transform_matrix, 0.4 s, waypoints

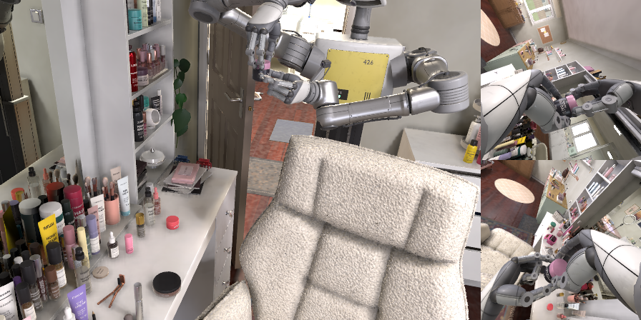R 565 -295 655, 0 0 -100, 91 -42 0, 35, tips 14 23 134, 26 73 135, 7 77 136, -11 47 60. L 563 -291 624, 10 -93 34, -99 -9 6, 23, tips 14 -23 134, 16 -77 135, 7 -48 68, -11 -45 61. Camera 1656 -189 921, -88 -12 -45, -16 98 6
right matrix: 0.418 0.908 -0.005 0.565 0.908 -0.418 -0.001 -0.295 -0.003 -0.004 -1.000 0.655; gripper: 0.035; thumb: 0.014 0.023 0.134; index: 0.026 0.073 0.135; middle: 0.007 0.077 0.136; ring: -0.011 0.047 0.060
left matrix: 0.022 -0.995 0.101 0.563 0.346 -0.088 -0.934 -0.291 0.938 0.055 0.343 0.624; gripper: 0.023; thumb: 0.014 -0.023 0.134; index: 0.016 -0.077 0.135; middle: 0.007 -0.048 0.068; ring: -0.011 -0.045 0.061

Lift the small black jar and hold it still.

right matrix: -0.119 0.993 -0.001 0.564 0.993 0.119 -0.003 -0.296 -0.003 -0.002 -1.000 0.655; gripper: 0.020; thumb: 0.018 0.068 0.116; index: 0.023 0.052 0.128; middle: 0.006 0.054 0.127
left matrix: 0.026 -0.995 0.095 0.562 0.346 -0.080 -0.935 -0.291 0.938 0.057 0.342 0.624; gripper: 0.008; thumb: 0.018 -0.064 0.118; index: 0.023 -0.033 0.116; ring: -0.011 -0.047 0.060
